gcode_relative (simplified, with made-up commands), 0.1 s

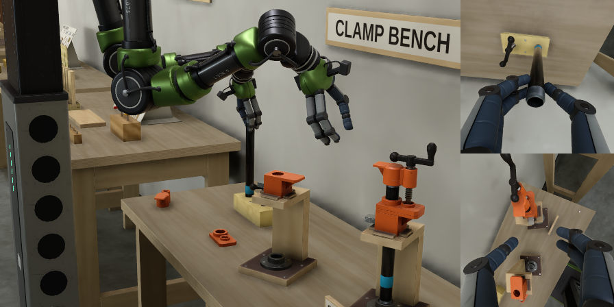R 408 -495 414, 33 -27 -91, -84 -52 -15, 61, tips 0 -40 146, 12 38 147, -12 38 147. L 533 181 276, 22 0 -98, -2 100 0, 19, tips 0 18 145, 12 -19 147, -12 -17 146. Base. Camera -356 -1674 736, 39 88 -26, 91 -41 0

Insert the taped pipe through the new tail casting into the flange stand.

T1 G91 G1 X0.0 Y0.0 Z0.0 A0.0 B0.0 C0.0 S61.4
T2 G91 G1 X0.0 Y0.0 Z0.0 A0.0 B0.0 C0.0 S0.9
T2 M100 (thumb) 0.0 -2.6 -1.8
T2 M100 (index) 0.0 2.8 -1.2
T2 M100 (middle) 0.0 2.4 -1.2
